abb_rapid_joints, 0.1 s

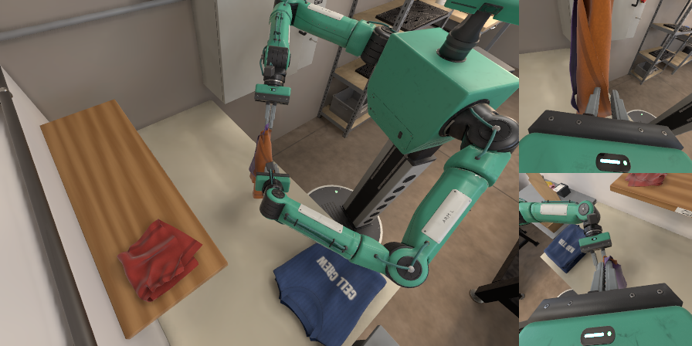R joints 98 50 -95 117 93 -41 3, 575 -72 1221, 31 68 -67, 91 -42 0, 3. L joints 56 29 -64 84 124 -66 -77, 572 -11 1065, -32 -87 -37, -94 35 -1, 21. Torso joints 770. Base. Camera 818 473 1776, -22 -54 -81, -95 31 5
T_ROB_R: MoveAbsJ [98.2,50.1,-94.9,117.1,93.2,-40.5,2.5], vmax, fine, tool0;
T_ROB_R: g_MoveTo 2.6;
T_ROB_L: MoveAbsJ [55.5,29.3,-64.4,84.1,124.3,-66.2,-76.7], vmax, fine, tool0;
T_ROB_L: g_MoveTo 20.9;
Set_torso [770.0];
Set_base [0.0,0.0,0.0];

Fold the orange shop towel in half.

T_ROB_R: MoveAbsJ [98.2,50.1,-94.9,117.1,93.3,-40.5,2.5], vmax, fine, tool0;
T_ROB_R: g_MoveTo 0.5;
Set_base [-0.2,0.0,0.0];
